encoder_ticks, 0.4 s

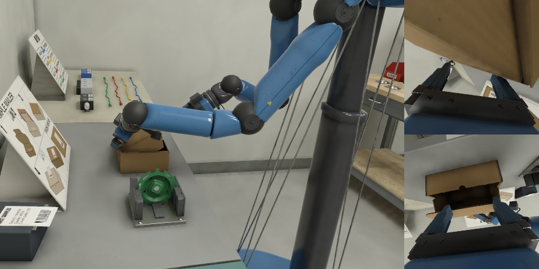R joints -40 -13 125 -27 -65 32, 457 -16 141, 79 13 -59, -16 99 0, 94. L joints -2 26 69 53 -80 -26, 638 21 104, 20 -79 -58, 51 59 -63, 94. Torso joints 737. Base. Camera 543 1218 567, -13 -93 -35, -99 11 9
1590,1899,3471,1743,1305,2407,94,2026,2347,2829,2650,1141,1749,94,737,0,0,2048

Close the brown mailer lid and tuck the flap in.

1618,1921,3369,1723,1415,2435,94,2024,2333,2846,2652,1133,1686,94,738,0,0,2048
